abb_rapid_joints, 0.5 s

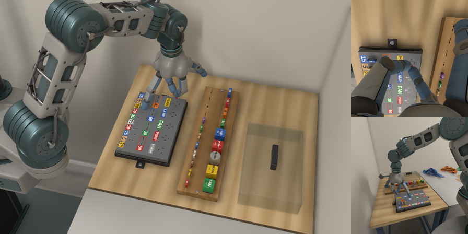R joints 21 -78 27 96 1 53 97, 454 298 880, 5 5 -100, 75 -66 0, 0, tips 0 -9 157, 107 0 150, 0 10 157, -107 0 151. Torso joints 534. Base. Camera 675 -619 1833, -15 64 -75, 97 24 1
MoveAbsJ [21.3,-78.3,26.9,95.6,1.3,53.4,97.4], vmax, fine, tool0;
g_MoveTo 0.0;
Set_thumb [0.0,-8.8,157.4];
Set_index [107.5,0.0,150.2];
Set_middle [0.0,9.9,157.4];
Set_ring [-107.5,0.0,150.6];
Set_torso [534.2];
Set_base [0.0,0.0,0.0];

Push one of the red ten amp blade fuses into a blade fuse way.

MoveAbsJ [31.1,-91.2,14.9,115.2,-2.4,46.4,63.9], vmax, fine, tool0;
Set_thumb [0.0,-4.7,155.2];
Set_index [107.0,0.0,150.7];
Set_middle [0.0,3.7,154.1];
Set_ring [-107.2,0.0,150.8];
Set_base [0.1,0.0,0.0];
